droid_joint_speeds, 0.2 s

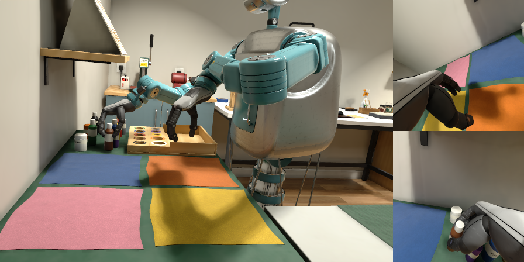R joints 51 16 -51 88 15 -66 82, 614 -36 864, 17 47 -87, 94 -34 0, 22, tips 15 25 124, 21 61 125, 4 64 126. L joints 79 45 -85 139 43 -115 119, 402 203 930, 0 0 -100, -82 -57 0, 60, tips 15 -10 124, 21 -85 125, 4 -84 125. Torso joints 286. Base. Camera 570 1006 1131, -24 -94 -22, -97 23 9

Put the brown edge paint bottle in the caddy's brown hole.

[0.10, 0.03, 0.04, 0.20, 0.09, -0.25, 0.00, 0.92, 0.000, 0.000, 0.000, 0.000, 0.000, 0.000, 0.000, 0.000, 0.000, 0.00, 0.00, -0.01, -0.01, -0.01, 0.01, 0.00, 0.38, 0.000, 0.000, 0.000, 0.000, 0.000, 0.000, 0.000, 0.000, 0.000, 0.002, 0.000, 0.000, 0.00]
